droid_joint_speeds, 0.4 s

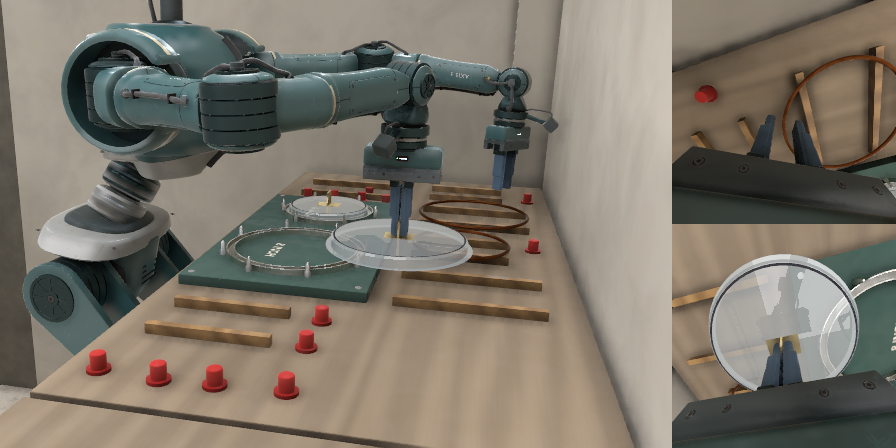R joints 92 41 -88 103 -88 93 -28, 454 -163 88, 0 0 -100, -100 -1 0, 2. L joints 96 31 -105 44 -75 87 -19, 615 323 63, -3 -5 -100, -50 -86 6, 26. Torso joints 273. Base. Camera 556 -1172 372, -19 94 -27, 98 20 3

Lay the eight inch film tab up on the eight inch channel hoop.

[0.01, 0.07, 0.07, 0.77, 0.08, 0.01, 0.71, 1.00, 0.00, 0.00, 0.00, 0.00, 0.00, 0.00, 0.00, 0.77, 0.000, 0.000, 0.000, 0.000]
